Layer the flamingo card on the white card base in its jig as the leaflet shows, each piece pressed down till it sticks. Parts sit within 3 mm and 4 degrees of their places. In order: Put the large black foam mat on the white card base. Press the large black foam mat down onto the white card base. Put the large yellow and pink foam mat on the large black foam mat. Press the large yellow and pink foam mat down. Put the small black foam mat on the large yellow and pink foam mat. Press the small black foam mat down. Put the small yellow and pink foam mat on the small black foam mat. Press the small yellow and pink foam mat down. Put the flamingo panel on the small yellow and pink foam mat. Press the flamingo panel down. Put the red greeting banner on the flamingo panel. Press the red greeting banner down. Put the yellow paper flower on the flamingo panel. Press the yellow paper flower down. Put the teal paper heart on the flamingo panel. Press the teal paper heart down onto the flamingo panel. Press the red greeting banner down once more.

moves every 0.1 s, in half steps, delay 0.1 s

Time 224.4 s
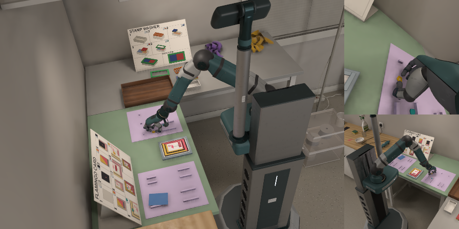C542 R442839597499600503403499522008t518531607i518564608m506544574e517712581

Rt500501500i501494500
Rt500499500i501497500
Rt500500498i500499498m500500499
Ri500499498m500500497
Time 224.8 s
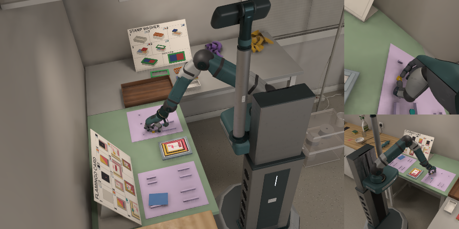C542 R442839597499600503403499522005t518531607i518560609m506544574e517712581

Rt500503498i500497498
Rt500503499i500497499m500500497
R500496500m500500497
R500492500
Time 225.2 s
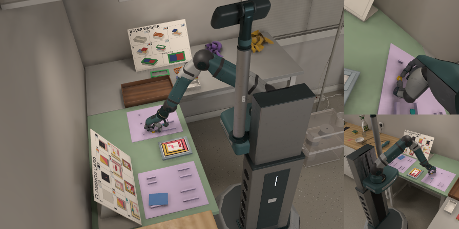C542 R443839597499600503403499522005t518532606i518560608m506544571e517712581

R500486500t500502499
R500480500
R500476500
R502474499
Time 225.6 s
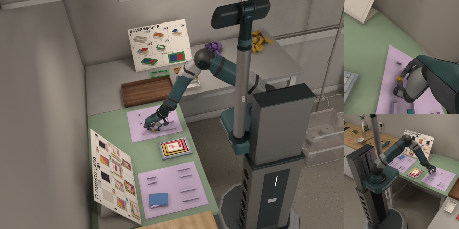C542 R442837597499600503403499522005t518532607i518560608m506544569e518710581

R500476500
hold
hold
hold
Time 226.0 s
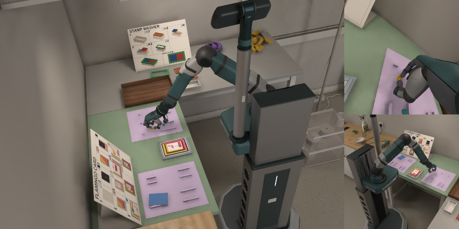C542 R442832597499600503403499522005t518532607i518560608m506544569e520707580

R506498515500502500500
R511498533500506500500
R518496554500512500500
R524496573500516500500
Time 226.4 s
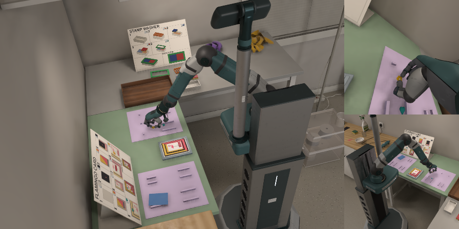C542 R443832600499600503403499524005t518532607i518560608m506544569e521707582

R527494583500516500500
R527494588500518500500
R529494591500518500500
R529496591500518500500
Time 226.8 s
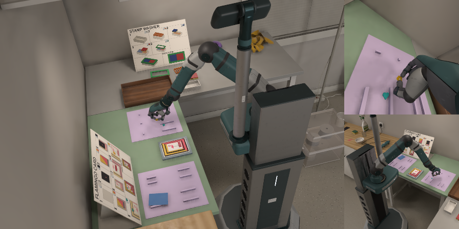C542 R449831616500600503407499536005t518532607i518560608m506544569e524706589

R531494590503516501500
R530494588503516501500
R526494581500516500500
R522496570500514500500
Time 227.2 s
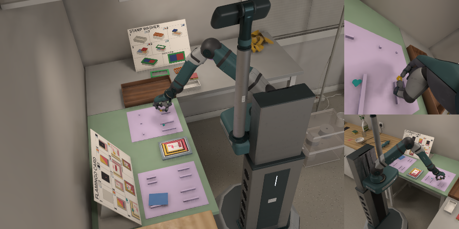C542 R455830635499600503412498547005t518532607i518560608m506544569e527707597

R520498553502510499500
R514498538502506499500
R507498521
hold
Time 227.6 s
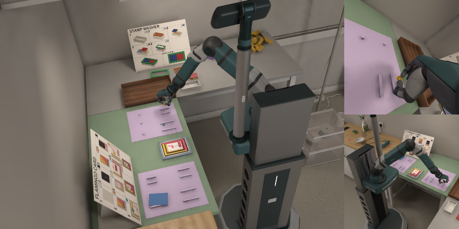C542 R458829646500600503416498554005t518532607i518560608m506544569e530708602

hold
hold
B498500500
B491500500
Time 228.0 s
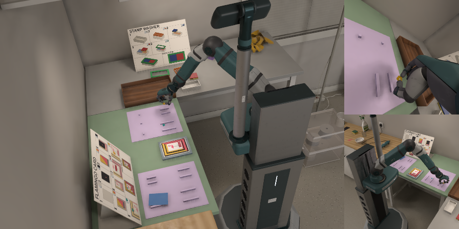C542 R459829647500600503416498554005t518532607i518560608m506544569e530708602

B480500500
B468500500
B458500500
B450500500
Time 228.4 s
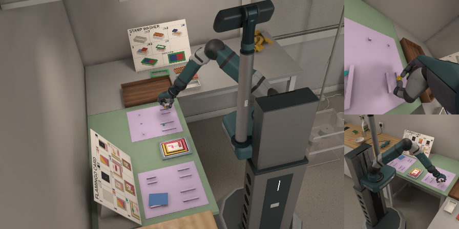C542 R461829638500600503416499554005t518532607i518560608m506544569e531708595

B444500500
B438500500
B433500500
B431500500
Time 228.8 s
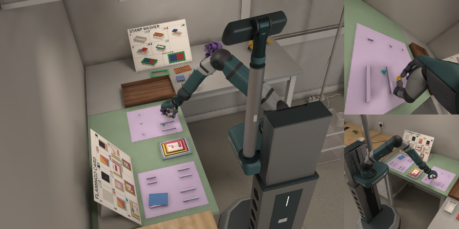C542 R466829614500600503416498554005t518532607i518560608m506544569e536708572

B431500500
B433500500
B435500500
B441500500
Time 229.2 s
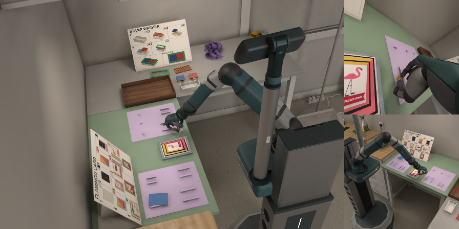C542 R472829585500600503416498554005t518532607i518560608m506544569e543708544

B448500500
B456500500
B465500500
B475500500
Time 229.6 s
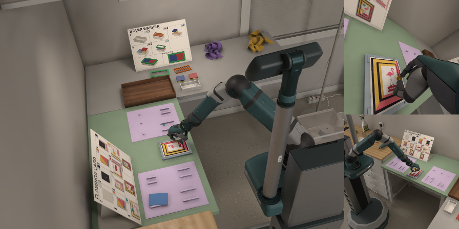C542 R477829565500600503416498554005t518532607i518560608m506544569e547708522

B486500500
hold
hold
hold
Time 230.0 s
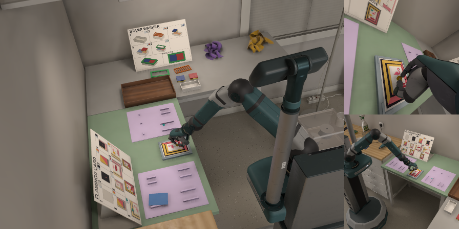C542 R478829560500600503416498554005t518532607i518560608m506544569e549708515

hold
R500512500
R499524503
R499524503
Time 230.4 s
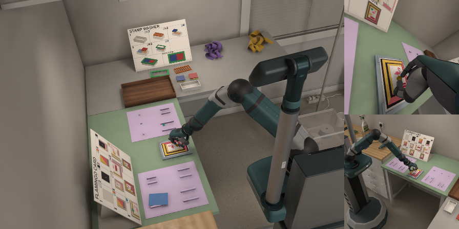C542 R478831560500600503416499554005t518532607i518560608m506544569e549708515

R501514502
hold
hold
R500502500
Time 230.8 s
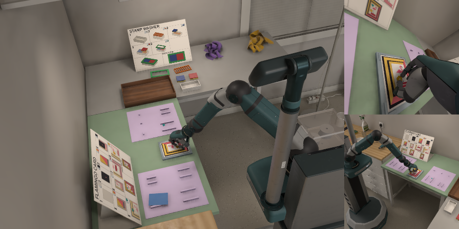C542 R478834560500600503416498554005t518532607i518560608m506544569e547711516

hold
hold
R497502499
R497506499
R497508499
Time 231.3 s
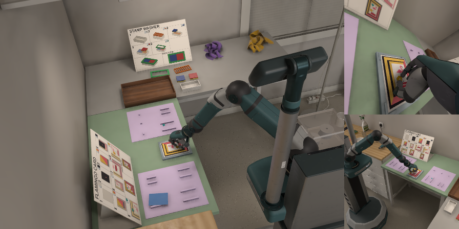C542 R477834560500600503416498554005t518532607i518560608m506544569e547711516

hold
R500502500
hold
hold
hold
